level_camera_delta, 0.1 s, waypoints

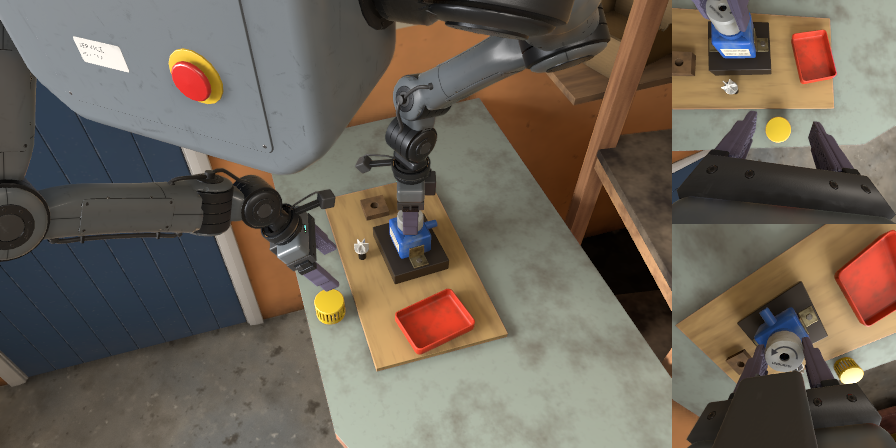R 71 873 772, 0 100 0, -8 0 -100, 50. L -89 841 641, 47 88 3, 6 0 -100, 73. Base. Camera 998, -7 75 66, 100 9 0

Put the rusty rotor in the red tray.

R500499499500467500489 L500501500500500500500 B500500500
